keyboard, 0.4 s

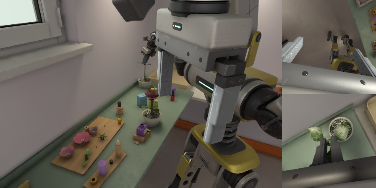R 31 427 1315, -32 90 30, 69 0 72, 10. L 62 138 227, 0 100 0, -36 0 93, 110. Base. Camera 655, 0 46 89, 100 -1 0

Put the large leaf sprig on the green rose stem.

R> d16 r9 w35 x2
